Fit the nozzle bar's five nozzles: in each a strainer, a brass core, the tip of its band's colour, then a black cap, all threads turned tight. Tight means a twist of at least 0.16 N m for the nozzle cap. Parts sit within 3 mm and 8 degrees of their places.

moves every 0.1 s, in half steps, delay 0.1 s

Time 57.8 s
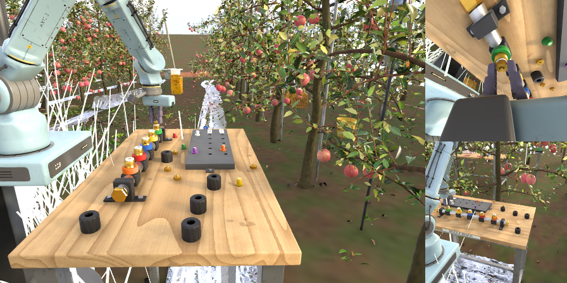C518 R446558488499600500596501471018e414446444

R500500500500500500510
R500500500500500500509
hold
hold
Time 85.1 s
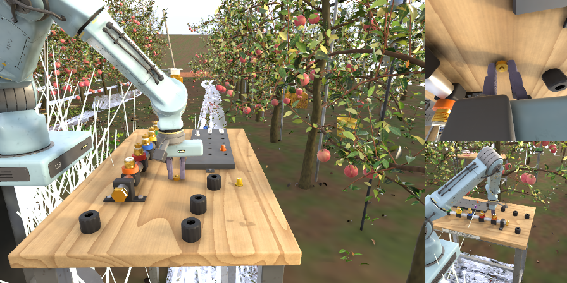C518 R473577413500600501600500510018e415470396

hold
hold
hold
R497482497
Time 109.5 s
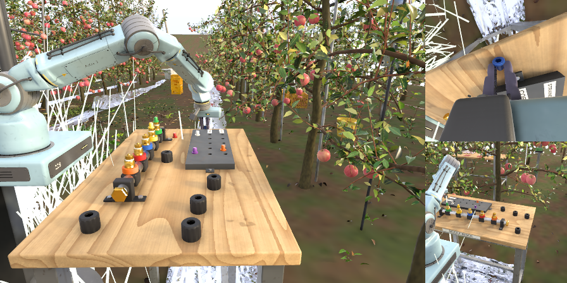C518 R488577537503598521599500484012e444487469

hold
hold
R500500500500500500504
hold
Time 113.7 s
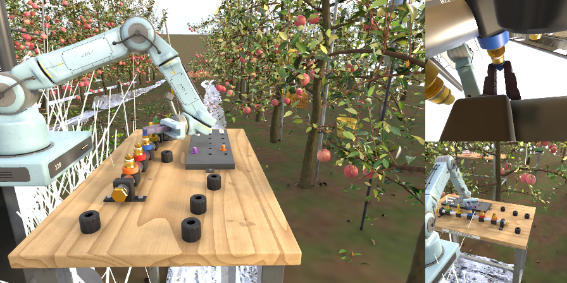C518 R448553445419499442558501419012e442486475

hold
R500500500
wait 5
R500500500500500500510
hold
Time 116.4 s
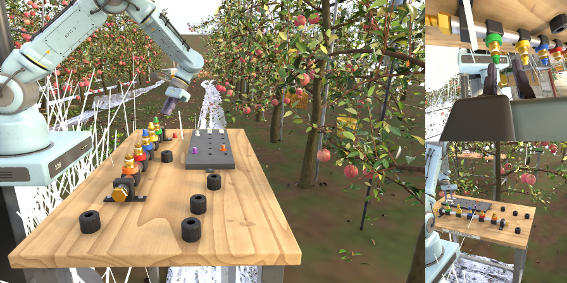C518 R455551493457585470559501419025e425458471

R520542588535500450500
R517556570531500457500
R512566548526500463500
R508564527519502473500
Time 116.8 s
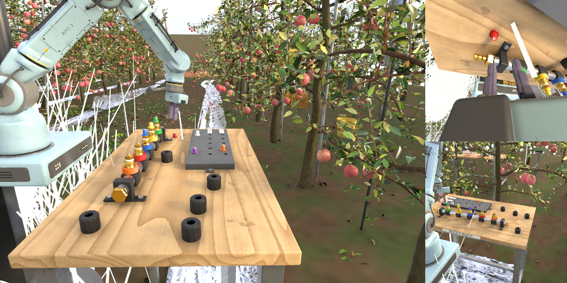C518 R458560510489599492559500419025e421454472

R503550511514500483500
R501530502
R499510498503500497500
R500502500
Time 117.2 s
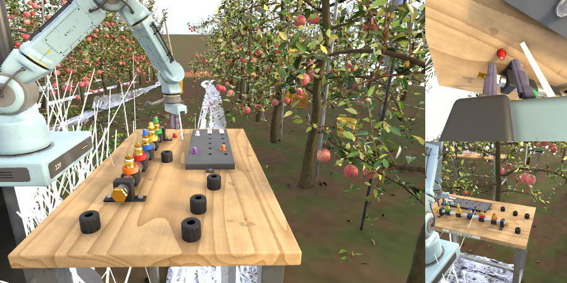C518 R459569512499600500559501419025e422456474

hold
hold
hold
R501518498
R501536498
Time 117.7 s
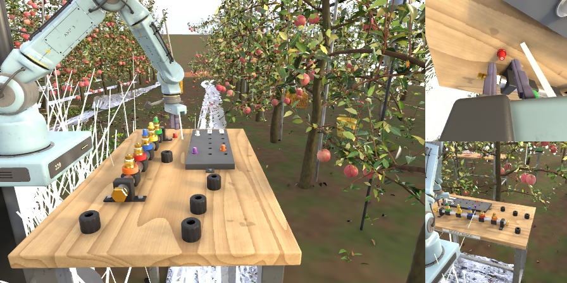C518 R459569512500600501558501419025e422456473

R501540498
R501530498
R501516498
hold
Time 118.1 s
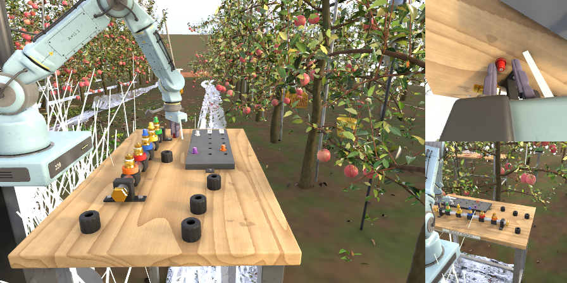C518 R460577512500600501558501419025e426460475

hold
R500500500498500501484
hold
R500500500500500500500
hold
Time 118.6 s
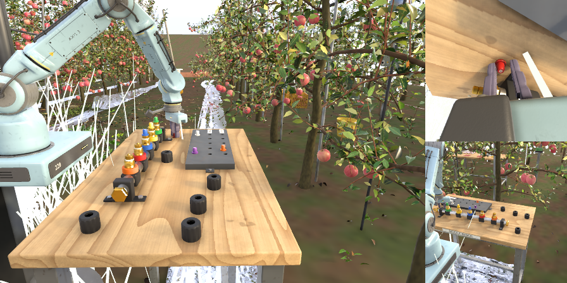C518 R460577512499600500558500419018e426460476

R500500500500500500495
hold
hold
R500500500500500500504
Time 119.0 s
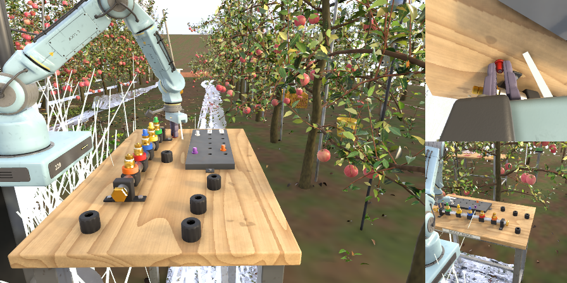C518 R460577512499600500558500419012e426460476

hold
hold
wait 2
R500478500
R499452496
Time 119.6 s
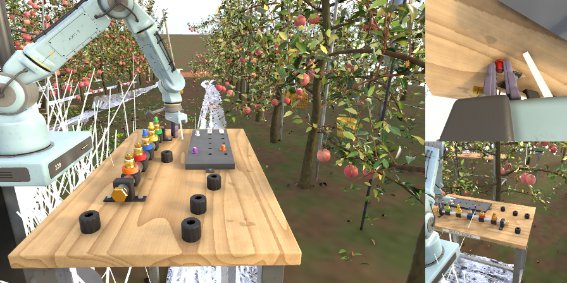C518 R460577512499600500558500419012e426460476

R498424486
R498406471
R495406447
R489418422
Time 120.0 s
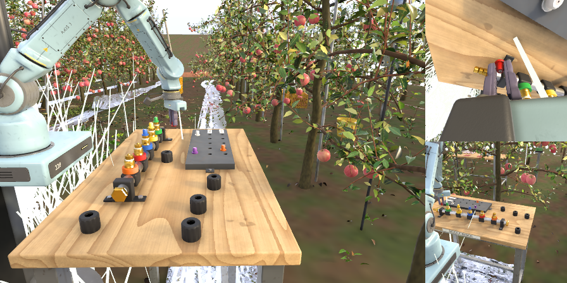C518 R459562509500600500558500419013e419451470

R487444400
R485468388
R485482381e462472430
R485484381
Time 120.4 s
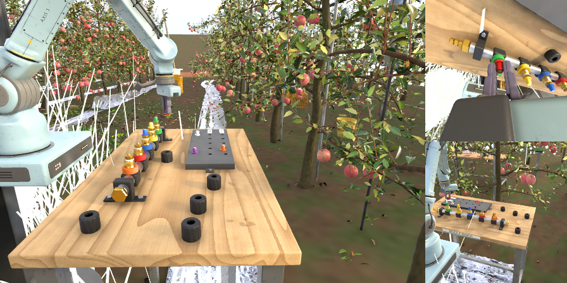C518 R457549488500600500558501419012e407441456

R486486377
R485486379
R485486379
R485486379500502500500
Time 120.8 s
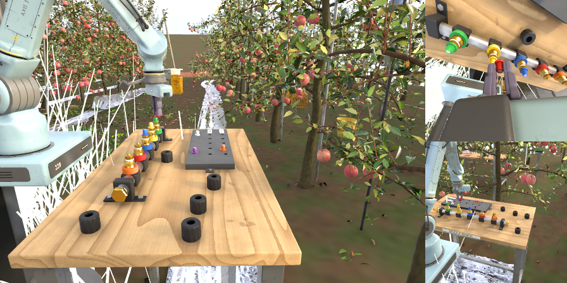C518 R453546462500600501558501419012e399436443

R485488379
R484496384
R488514397
R492532417
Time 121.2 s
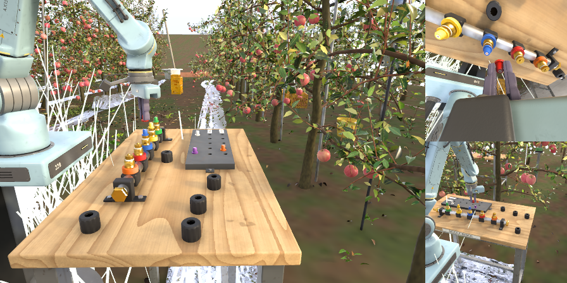C518 R450543437500600501558501418012e392434433

R495540449
R496540478
R498526494
hold
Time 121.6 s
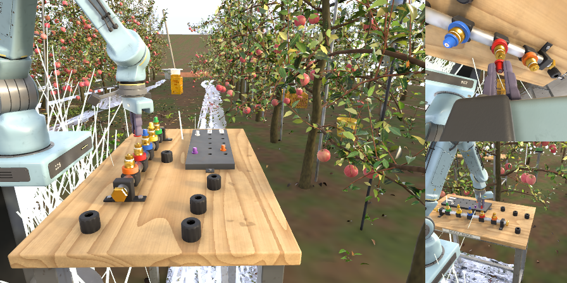C518 R448551424500600501558501418012e395438426

hold
hold
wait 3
R500502500
R500504500
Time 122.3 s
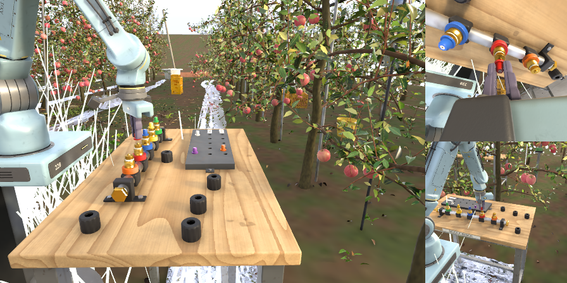C518 R448552424500600501558501418012e396438426

R502508499
R502508499
R500508500
R498508501
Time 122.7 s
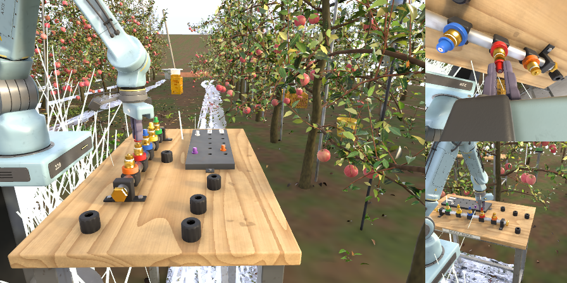C518 R448554424500600501558501418012e397439425

R500508500
R500506500
R500504500
hold
